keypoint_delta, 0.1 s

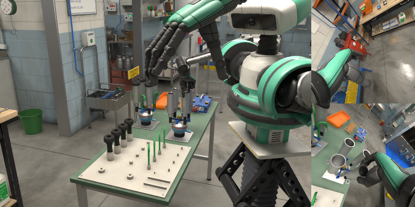R 165 491 1538, 1 100 0, 43 0 90, 35, tips 15 21 124, 24 70 125, 7 72 125, -11 43 56, -22 42 51. L 53 111 454, 0 100 -1, 99 0 11, 96, tips 15 12 123, 21 -106 124, 4 -106 125, -13 -107 122, -28 -104 102. Base. Camera 780, 0 34 94, 100 1 0

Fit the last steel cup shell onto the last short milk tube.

R500504500506501513494501487t502529492i498487497m500485495r500500500l500500500 L500500500 B500500500
